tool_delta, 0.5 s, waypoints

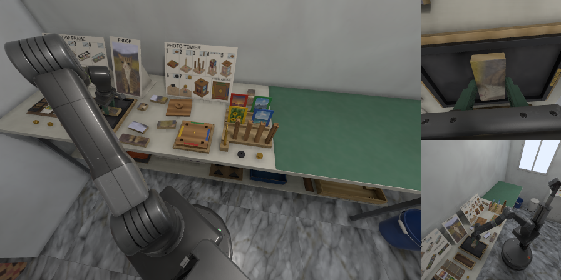R -562 593 653, -34 94 6, -16 0 -99, 48. Camera 647, 0 81 59, 100 0 0

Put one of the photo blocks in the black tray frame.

R505500513500500501492
